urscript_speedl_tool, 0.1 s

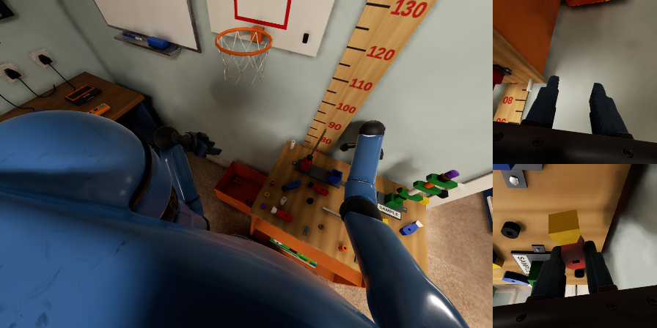R 540 647 376, 39 90 -20, 29 8 95, 27. L -135 567 434, 49 77 41, -64 0 77, 40. Base. Camera 1443, 0 85 53, 100 0 0

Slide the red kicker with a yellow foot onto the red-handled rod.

speedl(in_tool([0.071, 0.006, -0.099, -0.20, 0.20, -0.62]), a=5) # right
rq_move(255) # right
speedl(in_tool([0.000, 0.000, 0.000, 0.00, 0.00, 0.00]), a=5) # left
rq_move(145) # left
set_base([0.000, 0.000, 0.00])
